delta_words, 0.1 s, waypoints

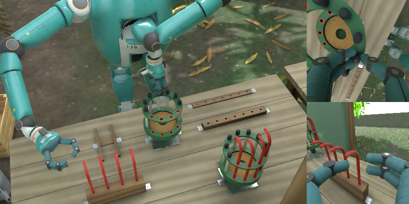R -321 1045 642, 79 10 -61, -61 0 -79, 26, tips 0 -22 130, 12 21 130, -12 21 130. L -23 1048 965, 4 100 -8, -51 9 86, 7, tips 0 13 146, 12 -11 146, -12 -12 147. Base. Camera 1273, -3 76 65, 100 4 0

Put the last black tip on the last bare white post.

R right 0 close 1t500500500i500500500m500500500 L down 1 open 11t500506500i500494500m500494500 B500500500
